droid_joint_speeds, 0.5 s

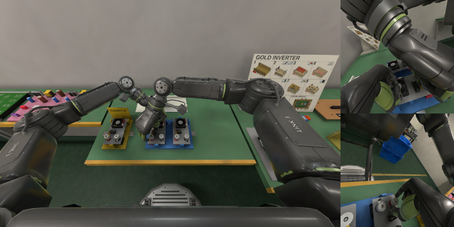R joints 86 12 -92 92 119 -68 -64, 339 84 55, 0 0 -100, -73 68 0, 14, tips 15 26 124, 15 67 125, 6 44 74, -10 40 66, -22 39 60. L joints 69 36 -75 86 120 -72 -40, 421 60 40, -40 -14 -90, -6 99 -13, 0, tips 19 -39 105, 19 -56 108, 6 -44 74, -10 -40 66, -21 -39 60. Torso joints 334. Base. Head 0 50. Camera 99 2 494, 64 0 -77, 0 -100 0

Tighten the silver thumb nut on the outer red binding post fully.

[0.00, 0.01, -0.01, 0.01, -0.01, 0.02, 0.02, 0.96, 0.001, 0.017, -0.001, 0.002, -0.017, 0.000, 0.000, 0.000, 0.000, 0.000, 0.000, 0.000, 0.000, 0.000, 0.000, 0.00, 0.00, 0.00, 0.00, 0.00, 0.00, 0.00, 1.00, -0.003, 0.004, 0.002, 0.000, 0.000, 0.000, 0.000, 0.000, 0.000, 0.000, 0.000, 0.000, 0.000, 0.000, 0.000, 0.000, 0.000, 0.000, 0.000, 0.00, 0.00]
